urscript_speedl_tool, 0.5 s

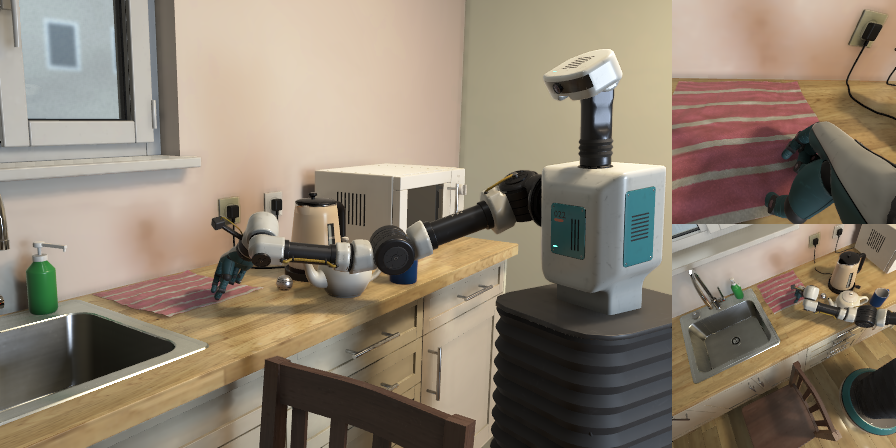R -299 431 1491, -41 90 -14, -33 0 94, 31, tips 15 15 124, 15 78 125, 6 44 74, -10 40 66, -22 39 60. Camera 1360, 0 17 99, 100 -1 0

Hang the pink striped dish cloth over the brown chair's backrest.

speedl(in_tool([-0.006, 0.001, 0.010, 0.00, 0.01, 0.00]), a=5)
rq_move(173)
set_thumb([0.000, 0.000, 0.000])
set_index([0.000, 0.000, 0.000])
set_middle([0.000, 0.000, 0.000])
set_ring([0.000, 0.000, 0.000])
set_little([0.000, 0.000, 0.000])
